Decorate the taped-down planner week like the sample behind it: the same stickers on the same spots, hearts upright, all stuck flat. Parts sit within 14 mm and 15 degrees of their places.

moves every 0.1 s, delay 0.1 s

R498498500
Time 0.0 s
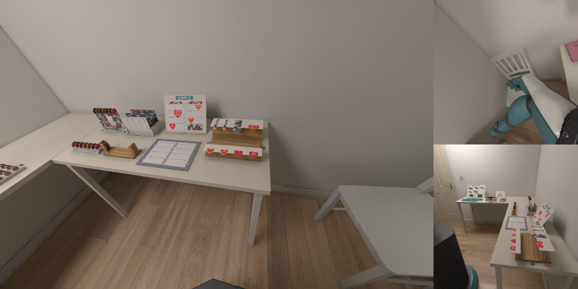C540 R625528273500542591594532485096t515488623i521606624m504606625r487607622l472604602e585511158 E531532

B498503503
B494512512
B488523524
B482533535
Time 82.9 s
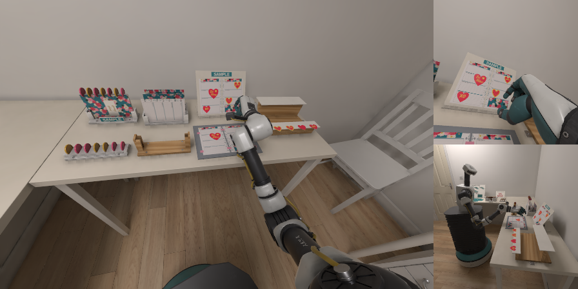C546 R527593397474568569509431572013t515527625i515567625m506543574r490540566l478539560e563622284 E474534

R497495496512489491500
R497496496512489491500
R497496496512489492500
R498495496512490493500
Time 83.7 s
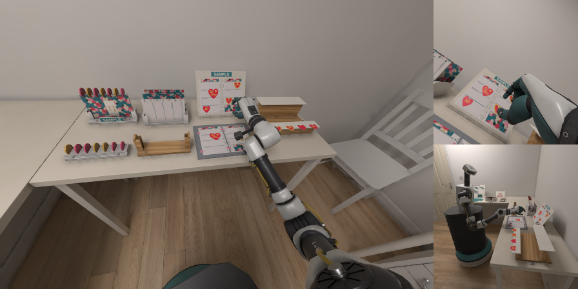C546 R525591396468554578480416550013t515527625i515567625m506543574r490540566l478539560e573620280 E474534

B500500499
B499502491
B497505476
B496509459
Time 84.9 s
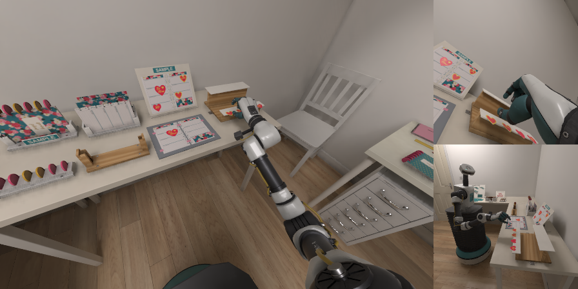C546 R525591396468554578480416550013t515527625i515567625m506543574r490540566l478539560e573620280 E474534

R500499500
hold
hold
hold
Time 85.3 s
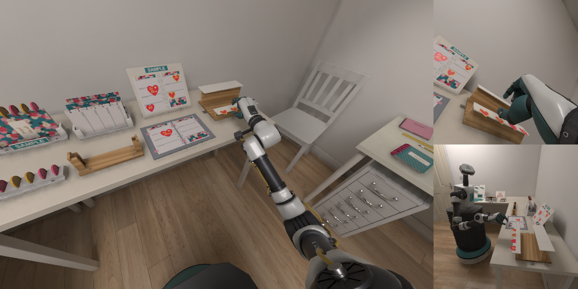C546 R525591396468554578479416550013t515527625i515567625m506543574r490540566l478539560e573620280 E474534

hold
hold
hold
R497508503
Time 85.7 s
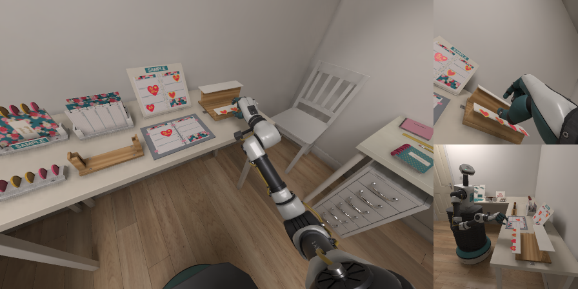C546 R525591396468554578479416550013t515527625i515567625m506543574r490540566l478539560e573620280 E474534

R495519507
R492524513
R491523517
R492519517
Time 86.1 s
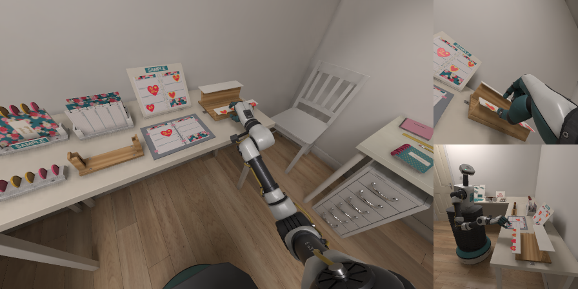C546 R522601401468554578479416550013t515527625i515567625m506543574r490540566l478539560e565623281 E474534

R493515514
R494510511
R496507508
R498502504
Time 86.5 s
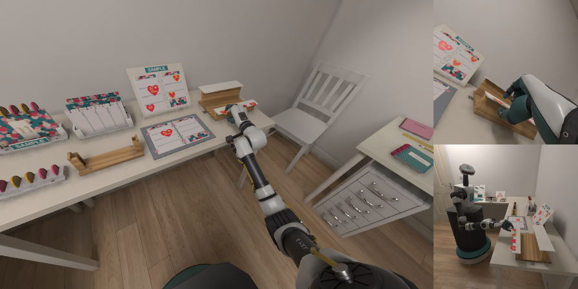C546 R520606407468554578479416550013t515527625i515567625m506543574r490540566l478539560e559623283 E474534

hold
hold
R497499503t500506500i500495500
R495500507
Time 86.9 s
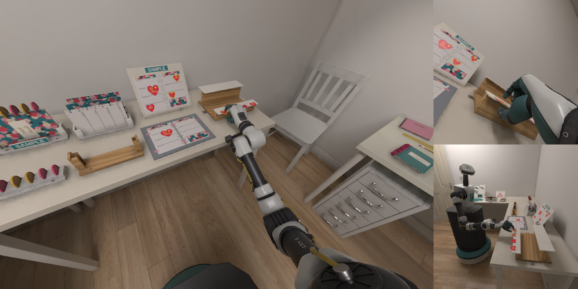C546 R520607408468554578479416550011t515528625i515566625m506543574r490540566l478539560e557623284 E474534

R496498505t500506500i500495500
R499495500t500505500i501495500
R500492498t500505500i501495500
R500491498t500505500i501495500
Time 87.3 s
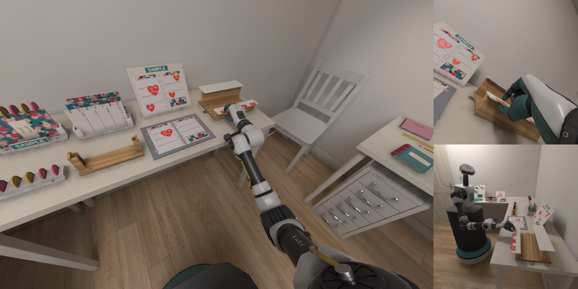C546 R519607410468554578479416550003t515534625i516560626m506543574r490540566l478539560e556623285 E474534

R499490499t500500499i500495500
R499490500t500498500i500495500
R498491500i501495500
R498493500t500504499i500497499m500500499r500500499l501500499
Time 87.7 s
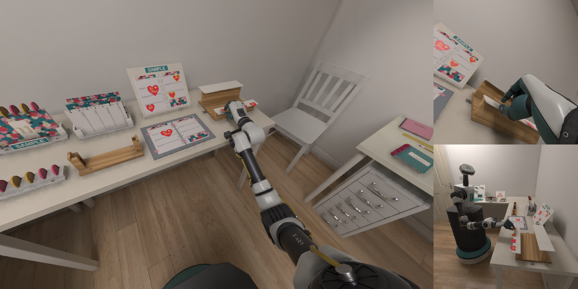C546 R519603410468554578479416550000t515535625i516553626m506543574r490540566l478539560e556622287 E474534

R499494499t501509498i501495498m500500497r500500497l501500497
R499493499i501495498
R499489499t501509498i501495498m500500497r500500497l500500497
R499484499t500509498m500500497r500500497l500500498
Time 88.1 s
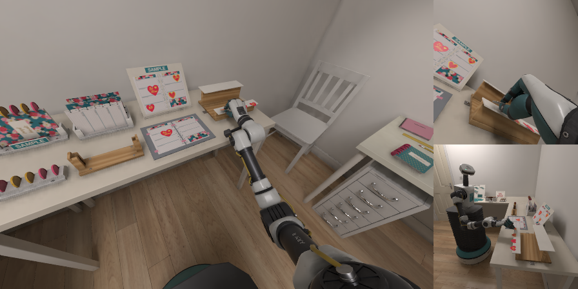C546 R518601410468554578479416550000t515538624i517549625m506543571r490540563l479539557e556621288 E474534

R500479499i500497499m500500497r500500497l500501498
R500477498m500500497r500501498l500501498
R500484498
hold
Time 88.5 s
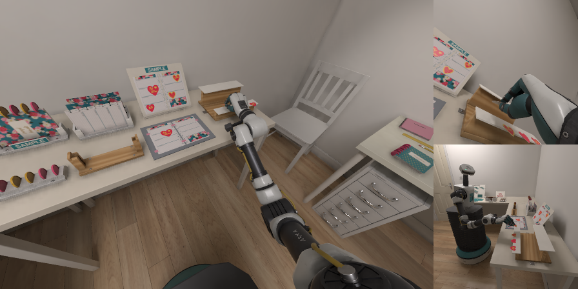C546 R518593410468554578479416550000t515539625i517550625m506544568r490541560l478540554e556620290 E474534

Rt501508498m500501499r500501499
hold
R498496498
R493490495499500499500
R485485491497500498500
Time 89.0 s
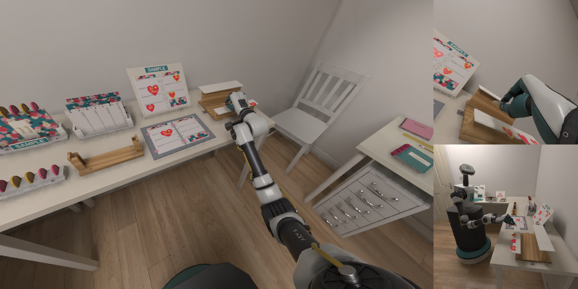C546 R517592410468555577479417551000t515539625i517550625m506544567r490542559l478540554e555619290 E474534

R474489485494500497500
R465497480492500496500
R459503476491500496500
R456508475490500496500
